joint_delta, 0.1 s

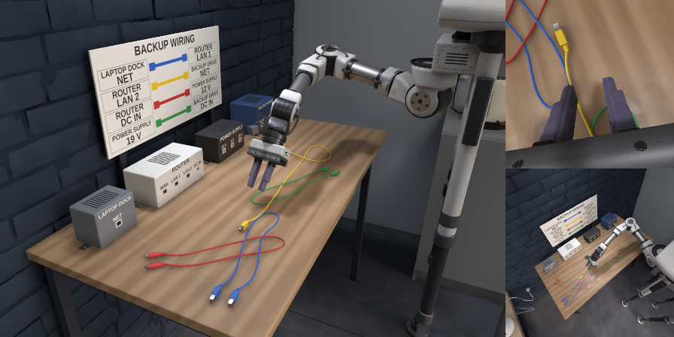R joints 18 102 -100 115 -95 42 22, 612 404 74, 10 58 -81, 98 -18 -1, 29. Torso joints 585. Base. Camera 158 1284 597, 42 -80 -43, -89 -46 -1

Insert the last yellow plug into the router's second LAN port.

R438479493450514500452500 B500500500
